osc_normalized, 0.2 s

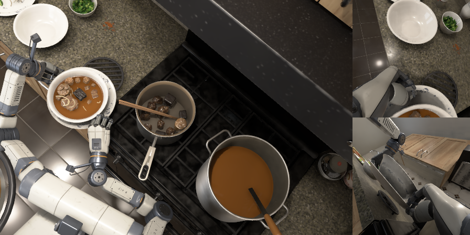R 352 263 90, 72 46 -52, 28 50 82, 0, tips 16 40 124, 23 52 125, 5 53 124, -13 49 122, -28 51 109. L 385 497 91, 53 -60 -60, -4 -73 68, 0, tips 15 -40 123, 21 -54 125, 3 -51 124, -12 -50 121, -28 -49 109. Camera 110 -116 1300, 35 14 -93, 66 -74 14

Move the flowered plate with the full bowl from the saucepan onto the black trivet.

[0.083, 0.031, -0.008, 0.000, 0.000, 0.000, 1.00, 0.000, 0.000, 0.000, 0.000, 0.000, 0.000, 0.000, 0.000, 0.000, 0.000, 0.000, 0.000, 0.000, 0.000, 0.000, 0.078, 0.024, -0.004, 0.000, 0.000, 0.000, 1.00, 0.001, 0.006, 0.006, 0.000, 0.000, 0.000, 0.000, 0.000, 0.000, 0.000, 0.000, 0.000, 0.000, 0.000, 0.000]
